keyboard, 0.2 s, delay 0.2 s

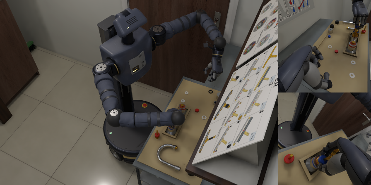R 84 1456 957, 1 100 1, -7 -1 100, 24, tips 16 26 125, 24 65 126, 7 66 126, -10 40 66, -21 39 60. L 317 1415 1244, -48 87 -13, -26 0 96, 25, tips 16 -19 106, 16 -75 108, 6 -43 74, -10 -40 66, -21 -39 59. Base. Camera 1556, -5 77 63, 100 7 0

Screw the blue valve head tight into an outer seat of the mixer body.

R> r1 w1 e1 x17 thumb 2 12 -3 index -1 -5 -2 middle -1 -5 -1 ring 0 0 -3 little 1 0 -3
